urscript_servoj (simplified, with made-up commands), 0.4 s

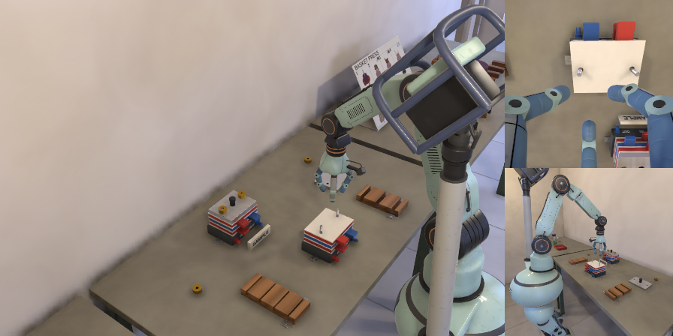R joints 13 12 116 2 46 -74, 401 -90 191, 0 0 -100, 50 87 0, 50, tips 0 -33 147, 29 17 147, -28 17 147. Torso joints 308. Base. Camera -297 1160 1269, 52 -64 -57, -78 -62 -2
servoj([0.2212, 0.2064, 2.0331, 0.0263, 0.8076, -1.2866])
rq_move(165)
set_thumb([0.000, -0.033, 0.147])
set_index([0.029, 0.017, 0.147])
set_middle([-0.028, 0.017, 0.147])
set_torso([0.308])
set_base([0.000, 0.000, 0.0000])

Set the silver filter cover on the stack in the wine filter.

servoj([0.2591, 0.2322, 1.9811, 0.0308, 0.8352, -1.3269])
rq_move(166)
